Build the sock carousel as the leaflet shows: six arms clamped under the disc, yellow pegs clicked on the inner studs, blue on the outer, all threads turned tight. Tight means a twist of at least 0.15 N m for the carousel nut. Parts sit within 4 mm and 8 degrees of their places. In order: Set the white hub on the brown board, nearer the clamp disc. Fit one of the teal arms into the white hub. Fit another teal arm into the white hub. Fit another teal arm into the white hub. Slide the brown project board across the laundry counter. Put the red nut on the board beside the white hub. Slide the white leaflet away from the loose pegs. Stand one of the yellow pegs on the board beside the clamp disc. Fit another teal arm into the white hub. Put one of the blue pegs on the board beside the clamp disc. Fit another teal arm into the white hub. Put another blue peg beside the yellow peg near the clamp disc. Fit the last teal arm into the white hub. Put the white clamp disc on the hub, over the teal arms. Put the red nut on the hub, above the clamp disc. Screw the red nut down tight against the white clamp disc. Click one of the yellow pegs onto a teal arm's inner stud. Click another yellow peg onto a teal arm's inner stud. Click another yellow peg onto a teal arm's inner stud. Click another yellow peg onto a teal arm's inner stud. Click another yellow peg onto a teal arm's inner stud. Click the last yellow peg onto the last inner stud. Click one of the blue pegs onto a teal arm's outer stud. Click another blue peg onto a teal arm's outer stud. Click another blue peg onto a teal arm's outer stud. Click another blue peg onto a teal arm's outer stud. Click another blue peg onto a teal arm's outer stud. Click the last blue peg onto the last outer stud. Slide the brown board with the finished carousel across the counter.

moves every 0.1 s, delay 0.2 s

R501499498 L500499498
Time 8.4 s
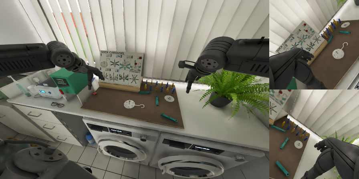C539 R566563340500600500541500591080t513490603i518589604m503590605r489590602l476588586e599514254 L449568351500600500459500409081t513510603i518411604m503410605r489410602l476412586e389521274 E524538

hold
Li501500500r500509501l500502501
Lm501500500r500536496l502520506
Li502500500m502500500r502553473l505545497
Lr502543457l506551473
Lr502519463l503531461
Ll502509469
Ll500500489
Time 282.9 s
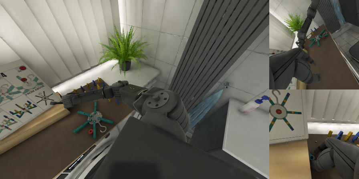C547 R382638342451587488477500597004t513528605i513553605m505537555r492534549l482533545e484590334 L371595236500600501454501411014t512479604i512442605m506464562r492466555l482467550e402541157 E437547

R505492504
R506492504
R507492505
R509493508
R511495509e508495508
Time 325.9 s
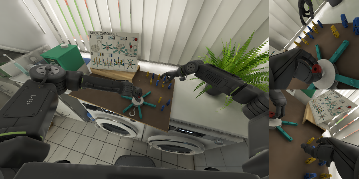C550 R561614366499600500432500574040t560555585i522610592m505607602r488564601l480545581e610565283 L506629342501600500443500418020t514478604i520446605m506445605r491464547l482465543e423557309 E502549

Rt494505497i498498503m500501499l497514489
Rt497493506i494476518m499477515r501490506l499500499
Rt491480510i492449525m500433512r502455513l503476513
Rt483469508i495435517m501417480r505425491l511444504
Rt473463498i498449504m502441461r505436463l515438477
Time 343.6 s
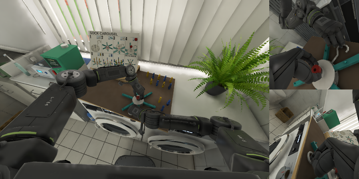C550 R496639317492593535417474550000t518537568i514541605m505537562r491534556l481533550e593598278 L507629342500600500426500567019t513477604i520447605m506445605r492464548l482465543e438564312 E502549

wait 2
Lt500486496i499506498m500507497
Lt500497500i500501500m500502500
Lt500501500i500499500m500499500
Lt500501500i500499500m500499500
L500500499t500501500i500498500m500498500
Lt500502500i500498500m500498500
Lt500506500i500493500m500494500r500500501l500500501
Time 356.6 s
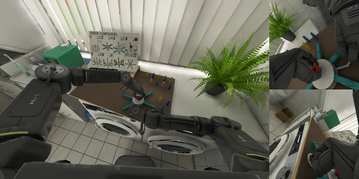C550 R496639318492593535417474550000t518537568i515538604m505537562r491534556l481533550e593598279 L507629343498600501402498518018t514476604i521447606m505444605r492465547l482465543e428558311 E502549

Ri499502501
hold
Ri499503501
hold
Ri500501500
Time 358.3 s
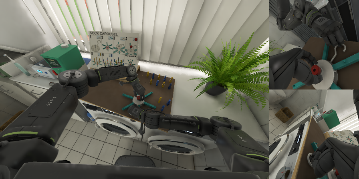C550 R496639317492593535417474550000t518537568i515539604m505537562r491534556l481533550e593598278 L507629342500600500428500569032t513484604i519440605m505438605r492465549l482467545e440564312 E502549

L502499501499466501500r500500502l500500501
L502498502499447501500r500499503l500500501e462486495
Ri499502501 L501498501499436500500r500500503l500500501
L500498499500439499500l500500501e470463496
L501498497500449497500l501500501
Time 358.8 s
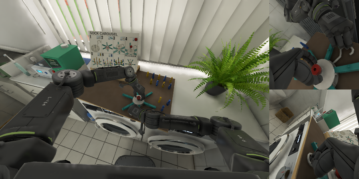C550 R496639317492593535417474550000t518537568i515538604m505537562r491534556l481533550e593598278 L508630343498600500411498545033t513484604i519438605m505438605r492466554l481466547e434563311 E502549

L502497497500458497500l501501502
L502498498500464498500e526440502
L500499497500469499500e539439501
L498499497499474499500
L498498496499479499500
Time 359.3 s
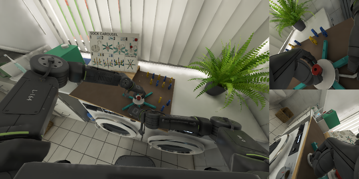C550 R496639318492593535417474550000t518537568i514540604m505537562r491534556l481533550e594599278 L509630343499600499403499474033t513484604i519438605m505438605r492466555l482467550e430546311 E502549

L499498497499481499500
L498499500501481499500
L499499501501482500500
L500499500501482500500
L501498500501482500500
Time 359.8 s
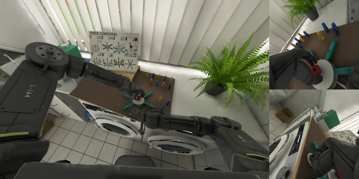C550 R496639318492593535417474550000t518537568i514540604m505537562r491534556l481533550e593598278 L508629342500600498416499445033t513484604i519438605m505438605r492466555l482468550e431541311 E502549

L500499499501473500500
L500500499500458500500e506522503
L500499499500444500500
L500499499501435500500e534516507
L500498499502444500500t500495500i500504500m500505500e539505507
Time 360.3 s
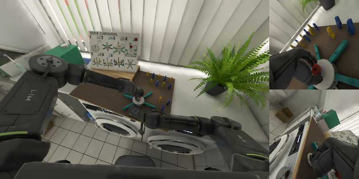C550 R496639318492593535417474550000t518537568i514540604m505537562r491534556l481533550e593598278 L508629343500600499440499420033t513484604i519438605m505438605r492466555l482468550e428549311 E502549

L501499498502463500500
L500499499t500495500m500505500
L499499499t500496500i500503500m500505500
Lt500496500i500503500m501500500
Lt500501500i500503501m500499500
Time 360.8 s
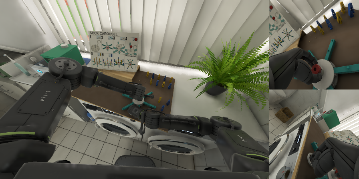C550 R496638318492593535417474550000t518537568i514540604m505537562r491534556l481533550e593598279 L508629343501600500502500400025t513479604i519441605m505442605r492466555l482468550e439552313 E502549

Li500503501
Lt500495499i500501500m499503499
Lt500487497i500504498m500507498r500500498l500499499
Lt500487497l501500498
L499500499500512500500t500486496i499505498m500506498r500500497l501500498
L499500499500533500500t500486496m500507498l501500498e480491497
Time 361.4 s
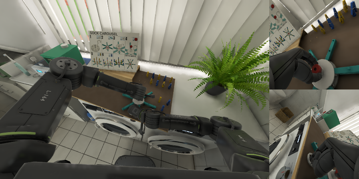C550 R496638318492593535417474550000t518537568i514540604m505537562r491534556l481533550e593598279 L508629343501600500503500400021t513478604i520444605m505444605r492466555l482467550e439552313 E502549

L499500499500552500500i499505499r500500498l500500498
L498500498500563500500t501484495i499506498m500508497r500500498l500500498e472479494
L498500498500560500500t501482494i499507498m499509497r500500498l500500498
L498500498500546499500t501480493i499508497m499510496r500500498l500500498
L499499499500533499500t500481494i499509498r500500498e497486498
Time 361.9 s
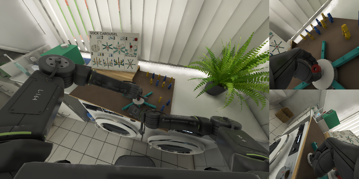C550 R496638318492593535417474550000t518537568i514540605m505537562r491534556l481533550e593598279 L508629343500600499458499409020t514476604i519445605m506444605r492466551l483467546e432549312 E502549

L499499499500525499500r500499498l500499499
L500500499500522499500l500499499e509485500
L499500498500521499500
L499500498499520500500e525474500
L501500500501521500500r499499499l500499499e504500501
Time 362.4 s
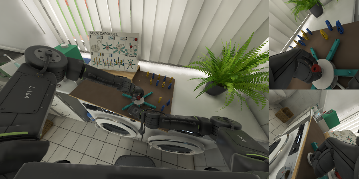C550 R496639318492593535417474550000t518537568i514540605m505537562r491534556l481533550e593598279 L508629343500600499418499442019t514476604i519444605m505444605r492466548l482466544e431541311 E502549

L501500500501524500500
L499500500501528500500
L497500499499531499500
L497500499499534499500
L498500498499545499500
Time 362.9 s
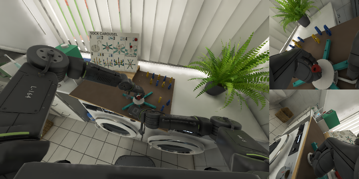C550 R496639318492593535417474550000t518537568i514540605m505537562r491534556l481533550e593598279 L508630343499600500404499471019t514476604i519445605m504444605r491465547l482465543e430544312 E502549

L498500498500556499500e522541503
L498500497499565499500
L499500497499564499500t499481493r500499499
L499499497498546499500
L499499497499525499500
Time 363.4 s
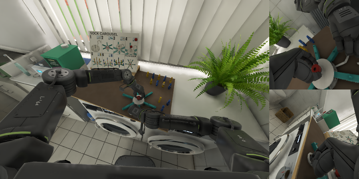C550 R496639318492593535417474550000t518537568i514540605m505537562r491534556l481533550e593598279 L507630343498600500406498535019t514476604i519445605m504444605r491465547l482465543e431562311 E502549

L499499497
hold
hold
hold
Lt500482494i499507498
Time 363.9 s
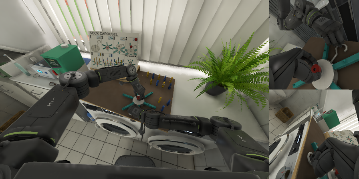C550 R496639317492593535417474550000t518537568i514540605m505537562r491534556l481533550e593598278 L507629342500600500427500569019t513476604i519445605m504444605r491464547l482465543e441566312 E502549

Lt500491498i500503499m500505499
Lt500501500i500499500m500500501
Lm500499500
Lt500501500i500499500m500498499
Lt500501500i500498500m500498499
Lt500503500i500497500m500497500
Lt500506500i500495500m500495500r500500501l500502502
Lm501497500r500502505l500502505
Lr500501504l500501503
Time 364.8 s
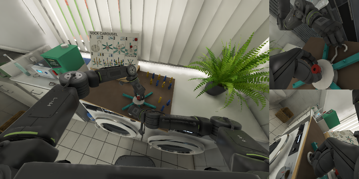C550 R496639317492593535417474550000t518537568i514540605m505537562r491534556l481533550e593598278 L507629342500600500428500569027t513480604i520441605m504440605r491464547l482465543e441566312 E502549

Lr500502504l501500502
L501500499500487500500r500502503l501500501
L502499500500466501500e474492498
L502499500500446501500r500500502l500500501
L501498499500436500500l500500501e458473495
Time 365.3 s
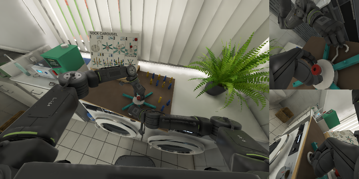C550 R496639317492593535417474550000t518537568i514540605m505537562r491534556l481533550e593598278 L507630342499600500423500563034t513484604i520438605m505437605r492467553l482467547e440566312 E502549

L500498498500439498500l500500501
L500498497500450497500r500499501l500500501
L501498497500461497500l500500501
L501498498500467498500l500500501e516452503
L500498498500469499500e527449503
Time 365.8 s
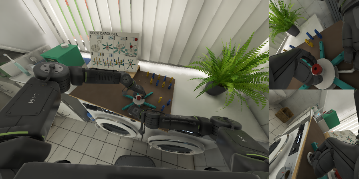C550 R496638318492593535417474550000t518537568i514540605m505537562r491534556l481533550e594598279 L508629343498600499401498490034t513484604i520438605m505437605r492466555l482467549e427555311 E502549

L499498497500471500500l501500501e519464501
L499499496499472499500
L500499497500472499500
L499499500501471499500
L499499501501467499500
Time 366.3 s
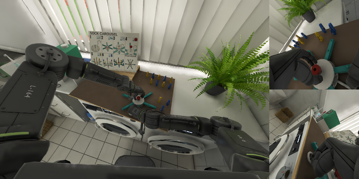C550 R496639318492593535417474550000t518537568i514540605m505537562r491534556l481533550e593598279 L508630342499600498413498450034t513484604i520438605m505437605r492466555l482467550e431541311 E502549

L500498501501456500500
L501498500501444500500e511529503
L501498500501436500500e527521506
L500498499502437500500t500497500i500503500m500503500e538510507
Re499499501 L500499498502454500500t500495500i500504500m500504500
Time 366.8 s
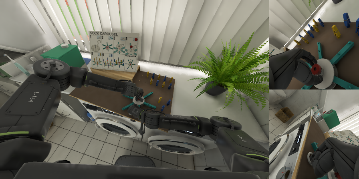C550 R496639318492593535417474550000t518537568i514540605m505537562r491534556l481533550e594598278 L508630342500600498456498410034t513484604i520438605m505437605r492466555l482467550e428552311 E502549

Li500504500m500504500e521500503
Re500502502 Lt500496500i500504500m500504500
Lt500496500i500504500m500504500e505496501
L499500499t500496500i500504500m500504500
Lt500499500i500501500m500501500
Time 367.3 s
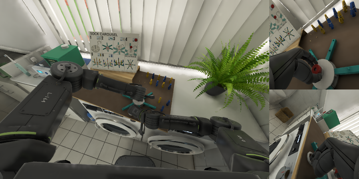C550 R496639318492593535417474550000t518537568i514540605m505537562r491534556l481533550e593598278 L508630342501600500503500400024t513479605i520443605m505443605r492466555l482467550e438556313 E502549

Lt500491498i500503499m500503499r500500499l500500499
Lt501483495i499507498m500507497r500500497l500500498
Lt502479493i499509497m499509496
L499499499500505500500l501500498
L499500499500524500500t501480493i499510497m500511496r500500498l501500498
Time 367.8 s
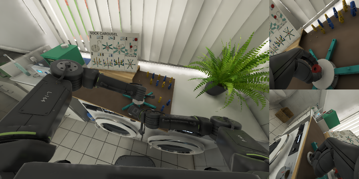C550 R496639318492593535417474550000t518537568i514540605m505537562r491534556l481533550e593598279 L508629342501600500503500400020t513477604i520445605m505444605r492466553l482467548e439554313 E502549

L499500499500545500500r500500498e472488496
L498500499500560500500r500500498l500500498
L498500499500563500500r500500498l500500498
L498500499500552499500e486479496
L499499499500538499500r500500498l500499498
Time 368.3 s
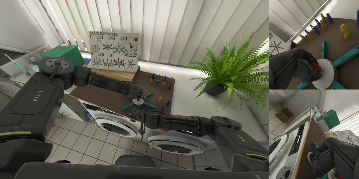C550 R496639318492593535417474550000t518537568i514540605m505537562r491534556l481533550e593598279 L508630343500600499457499410019t514476604i521446605m506444605r492466551l483467546e432551312 E502549

L499499499500527499500
L499500499500523499500
L499500498500521499500
L499500497499520500500r500499499l500499499e526469500
L500500499500520500500e522480501
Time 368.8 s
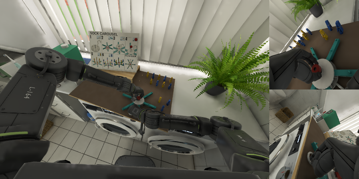C550 R496639318492593535417474550000t518537568i514540605m505537562r491534556l481533550e593598279 L508630342500600499418499442019t514476604i521446605m506444605r492466548l482466543e430543311 E502549

L500500500501522500500e494515501
L500500500501525499500
Re499500501 L498500499500527499500r499499500e465561497
L497500499499529499500
L497500499499534500500
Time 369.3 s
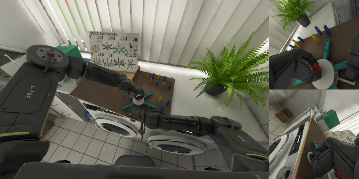C550 R496639318492593535417474550000t518537568i514540605m505537562r491534556l481533550e593598279 L508630343499600500405499470019t514477604i520446605m506445605r492465547l482465543e431541312 E502549

L498500499500546500500
L498500498500558500500
L498500498499566499500e544527506
L498500498498561498500
L499499497498542498500
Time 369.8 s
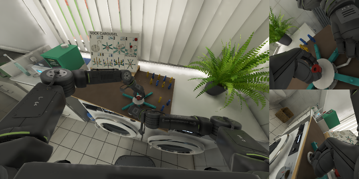C550 R496639318492593535417474550000t518537568i514540605m505537562r491534556l481533550e593598279 L507630343498600501404498530019t514477604i521446605m506444605r491465547l482465543e428561311 E502549

hold
hold
hold
hold
hold
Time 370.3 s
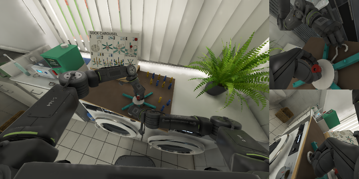C550 R496638317492593535417474550000t518537568i514540605m505537562r491534556l481533550e593598278 L507629342500600499428500569019t514477604i520446605m506444605r491465547l482465543e440565312 E502549

Lt501482495i498508498m499509497
Lt500493498i499503499m500504499
Lt500501500i501500500m501500500
Lt500501500i500499500m500499500
Lt500501500i500498500m500498500
Lt500501500i500498500m500498500
Lt500504500i500496500m500496500
Lt500505500i500495500m500495500r500501504l500501501
Li499495500r500501503l500502504
Lt499502500r501502503l500501503
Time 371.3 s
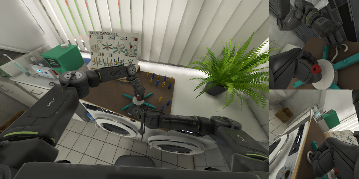C550 R496638317492593535417474550000t518537568i514540605m505537562r491534556l481533550e593598279 L507629342500600499428500569026t513480604i521442605m506441605r491465547l482465543e441565312 E502549

L500499499500499500500m499500500r500501504l501501505
L500499500501483501500e488495500
L501499500501461501500r500499503
L500499500501443501500r500500502l500500501e457481495
L500498499501435500500l500500501
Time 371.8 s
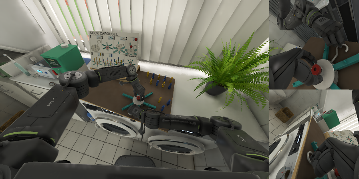C550 R496638317492593535417474550000t518537568i514540605m505537562r491534556l481533550e593598278 L507629342499600499425500566034t513484605i520438605m505437605r492467553l482467548e440565312 E502549

L500498498500442498500r500500501e472464496
L501497497500453497500
L501498497500463497500
L501499498500468498500
L500499498500471499500e530450502
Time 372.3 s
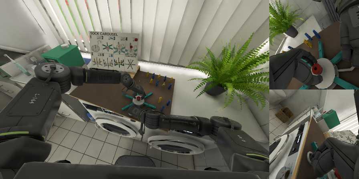C550 R496639318492593535417474550000t518537568i514540605m505537562r491534556l481533550e594599278 L508630343497600500400497494034t513484605i520438605m505437605r492466556l482467550e427554311 E502549

L499499497499473499500
L500498496499475499500
L500498496499475499500
L499499499500474499500
L499499501501474500500
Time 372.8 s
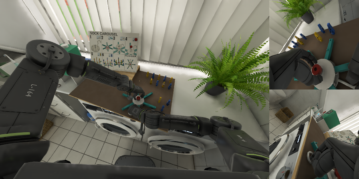C550 R496639318492593535417474550000t518537568i514540605m505537562r491534556l481533550e593598279 L507630342499600499411498454034t513484605i520438605m505437605r492466556l482467550e433538311 E502549

L499499501501468500500
L500499500501455500500
L500499500501442500500e515528504
L500498500501434500500e533518507
L501498499502441500500t500495500i500504500m500505500e538508507
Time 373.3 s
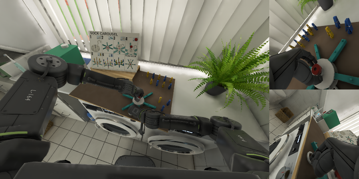C550 R496639318492593535417474550000t518537568i514540605m505537562r491534556l481533550e593598279 L507630342499600498438498421034t513484605i520438605m505437605r492466556l482467550e428550311 E502549

L501498498502461500500
Lt500495500i500504500m500505500
Lt500495500i500504500m500505500
Lt500501500i500504500m500505500
Lt500501500i500504500m500501500
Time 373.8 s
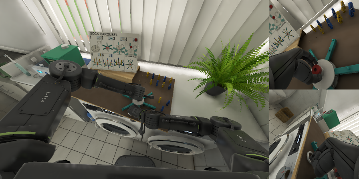C550 R496639318492593535417474550000t518537568i514540605m505537562r491534556l481533550e593599278 L507630342501600499502499400026t513480605i520441605m505442605r492466556l482467550e438555313 E502549

Li500504500
Lt500498500i501500500m500502499
Lt501491498i500503499m500505498r500500499
Lt501485496i499505498m500508497r500500497l500500498
L499500499500510500500t501485496i499507498m500509497l501500498e496494500
L499500499500530500500t501485496l501500498
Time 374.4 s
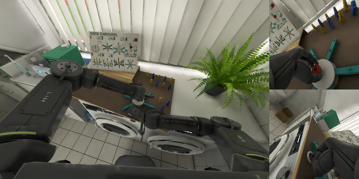C550 R496639318492593535417474550000t518537568i514540605m505537562r491534556l481533550e593599278 L507630342501600499504499400021t513479604i520445605m505445605r492466555l482467550e439555313 E502549

L499500499500550500500i499507498r500500498l501500498
L498500499500563500500t500484496m500509497r500500498e471482494
L498500499500562500500t500482495i498508498m500510497r500500498l500500498
L498500499500551499500t500480494m499511496r500500498l500500498
L498500499500540499500i498510497r500500498e497483498
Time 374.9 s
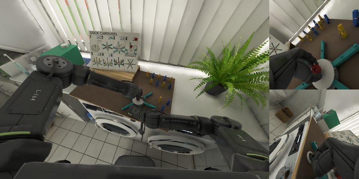C550 R496638318492593535417474550000t518537568i514540605m505537562r491534556l481533550e593598279 L508629342499600499452498412019t514478604i520446605m505445605r492466551l483467546e432550312 E502549

L498500499500532499500r500500498l500499498
L498501498499529499500r500499498e518473500
L498500500500527499500e520478501
L499500501501525499500
L500500501501524499500
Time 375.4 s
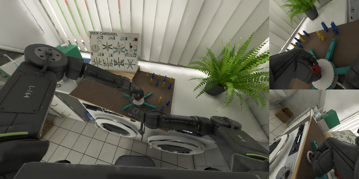C550 R496639318492593535417474550000t518537568i514540605m505537562r491534556l481533550e593598279 L507630342499600498413498451019t513477604i519446605m504445605r492466548l482466544e431541311 E502549

L499500500501525500500
L498500500500525500500t499480493i499509497r499499499l500499499
L498500500499526499500
L499500499499535500500e500540499
L499500498499549500500
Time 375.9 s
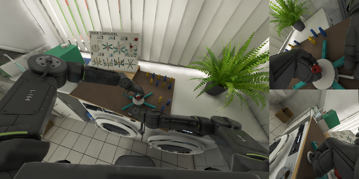C550 R496638318492593535417474550000t518537568i514540605m505537562r491534556l481533550e594598279 L507629342498600500401498483019t514477604i520446605m504446605r492465548l482466543e428548311 E502549

L499500498499561499500e531534503
L499500498499566498500
L499500498499554498500t498481493r500499500
L500500497499533499500
hold
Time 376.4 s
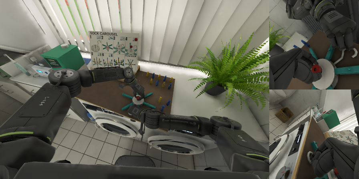C550 R496639318492593535417474550000t518537568i514540605m505537562r491534556l481533550e593598279 L507630343498600501415498553019t514477604i520446605m504446605r491465547l482465543e433563312 E502549

hold
hold
hold
Lt500487496i499505498m500507497
Lt500497500i500501500m500502500
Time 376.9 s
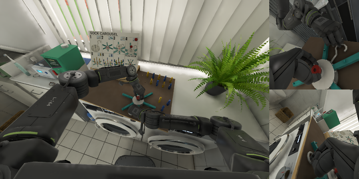C550 R496639317492593535417474550000t518537568i514540605m505537562r491534556l481533550e593598278 L507630342499600500428499569019t511478604i520447605m504446605r491464547l482465543e440565312 E502549

Lt500501500i500499500m500499500
Li500498500m500498500
Ri500499500 Lt500501500i500498500m500498500
Lt500501500i500497500m500497500
Lt500505500i500494500m500493500r500500501l500500501
Lt501504500i500494501r500501504l500501504
Lt501502500i500495501m501496500r500501503
Lr500501505l500501502
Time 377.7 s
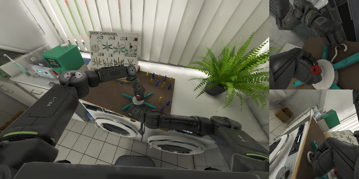C550 R496639317492593535417474550000t518537568i514540605m505537562r491534556l481533550e593598278 L507630342499600500428499569028t511482604i520443605m504441605r491464547l482465543e441565312 E502549

L500499500500494500500r500501504l501502503
L500499501500474500500r500501504l501501503e479495498
L500498501500454499500r500500502
L499498500500439499500r500500501e455479494
L499498499500437498500l500500501
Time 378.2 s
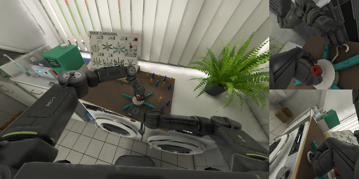C550 R496639317492593535417474550000t518537568i514540605m505537562r491534556l481533550e593598278 L507630342498600500422499562034t512484604i520438606m505437606r491466554l482468548e438565312 E502549

L500498498500446498500
Re500499501 L501498497500458497500e494462500
L502498497500466498500
L501498498500470498500
L500498498500472499500e531448501
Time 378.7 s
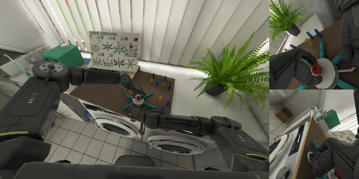C550 R497639318492593535417474550000t518537568i514540605m505537562r491534556l481533550e594598279 L507630343498600500401498490034t512484604i520438606m505437606r492466555l482468550e426553311 E502549

L499499496499475499500
L499499496499477499500
L499499497499478499500
L499499500500478499500
L499498501501478500500
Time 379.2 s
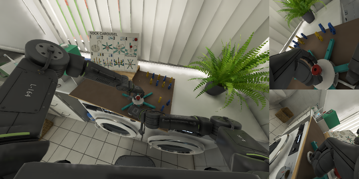C550 R496639318492593535417474550000t518537568i514540605m505537562r491534556l481533550e593598279 L507630343500600499412499453034t512484604i520438606m505437606r492466555l482468550e432539311 E502549

L500499500501475500500
Ri500501500 L501499499501463500500e500524502
L500499499501448500500
L500499500501438500500e526524506
L500499499501436500500t500497500i500504500m500503500e536517507
